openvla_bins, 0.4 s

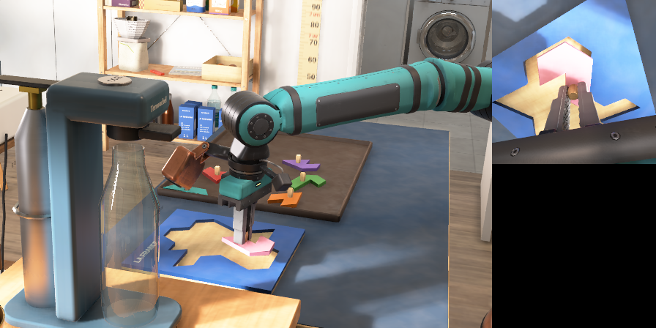R -6 130 1352, -6 93 36, -52 27 -81, 12. Camera 633, 4 -94 -33

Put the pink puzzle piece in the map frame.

127 143 133 128 128 129 1
